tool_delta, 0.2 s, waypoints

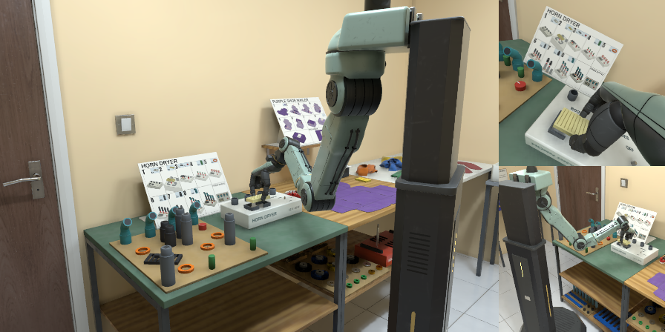R 30 462 1567, -16 98 -14, -65 1 76, 25, tips 20 24 149, 20 83 150, 8 54 76, -14 52 68. Base. Camera 584, 0 21 98, 100 2 0

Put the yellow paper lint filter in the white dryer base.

R498500510499499500485t501514498i502486497m500500501r500500499 B500500500
